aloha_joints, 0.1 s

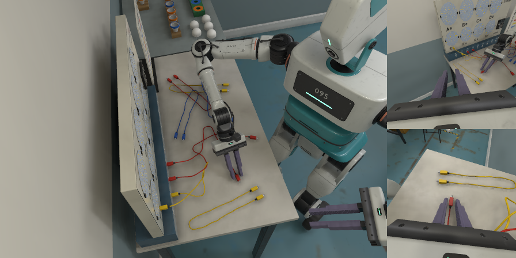R joints 76 57 -100 120 -104 40 -7, 413 -97 23, 19 54 -82, 94 -34 0, 24. L joints 141 90 -126 124 -64 44 -21, 464 227 307, 56 -66 -50, -76 -64 0, 24. Torso joints 343. Base. Camera 829 247 1087, -33 -49 -81, -76 65 -8
[2.462, 1.570, -2.207, 2.173, -1.112, 0.774, -0.358, 0.19, 1.324, 0.999, -1.749, 2.092, -1.812, 0.706, -0.122, 0.19, 0.343, 0.000, 0.000, 0.000]

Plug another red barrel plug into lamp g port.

[2.461, 1.570, -2.207, 2.173, -1.111, 0.773, -0.359, 0.19, 1.315, 0.985, -1.749, 2.083, -1.832, 0.699, -0.108, 0.19, 0.343, 0.000, 0.000, 0.000]
